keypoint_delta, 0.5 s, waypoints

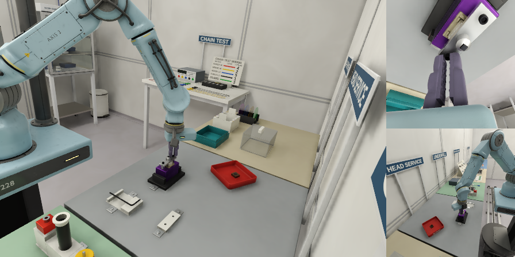R -32 403 712, 1 100 0, -95 1 -31, 6. Camera 498, 4 39 92, 99 -10 0

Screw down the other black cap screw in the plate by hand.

R501501504488500476509500521
